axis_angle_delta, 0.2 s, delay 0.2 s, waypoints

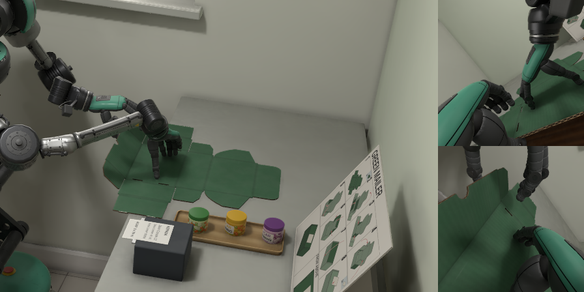R 582 -12 12, 19 1 -98, 0 100 1, 96, tips 15 -19 119, 21 112 121, 4 113 122, -13 113 118, -28 110 98. L 478 53 66, 57 10 -81, -80 -16 -58, 55, tips 14 -10 124, 21 -79 125, 4 -80 125, -12 -80 122, -27 -82 109. Base. Camera 841 -1755 975, -6 89 -45, 99 12 11

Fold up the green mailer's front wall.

right position: 0.0 0.0 -0.7; rotation: -0.92 0.27 -0.26 0.6; thumb: 0.2 0.3 0.1; index: 0.1 -0.1 0.0; middle: 0.1 0.0 0.1; ring: 0.0 0.0 0.0; little: 0.0 0.0 0.0
left position: 2.8 0.0 1.7; rotation: -0.43 0.84 0.33 0.1; gripper: 4.0; thumb: 0.1 -0.8 0.0; index: 0.0 0.1 0.0; middle: 0.0 0.0 0.0; ring: 0.0 0.0 0.0; little: 0.0 0.0 0.0
base: 0.0 0.0 0.0
